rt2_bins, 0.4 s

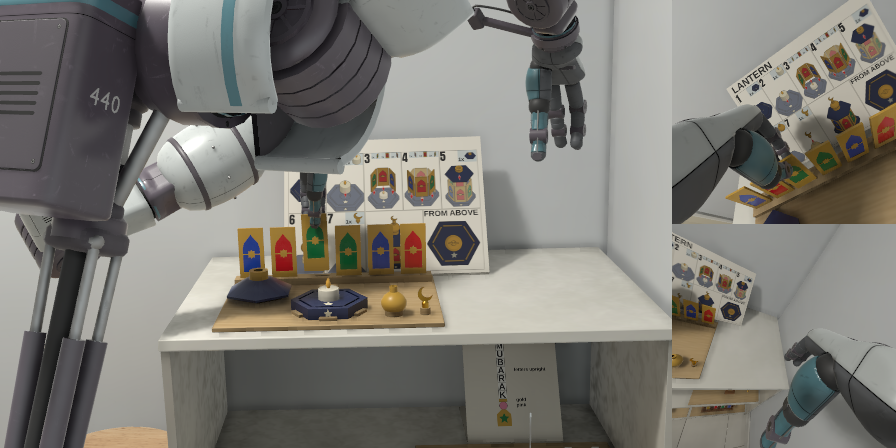R 664 -258 328, 0 0 -100, 100 0 0, 119, tips 21 -14 152, 30 130 154, 6 130 154. L 831 260 145, 9 4 -100, -87 -49 -10, 0, tips 22 -47 153, 30 -67 154, 6 -67 154. Base. Camera -665 -645 513, 85 49 -21, 49 -87 -4

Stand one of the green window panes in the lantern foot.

0 128 128 128 128 128 128 0 128 128 128 128 128 128 128 128 128 104 118 139 127 128 181 255 128 128 128 128 128 128 128 128 128 128 128 128
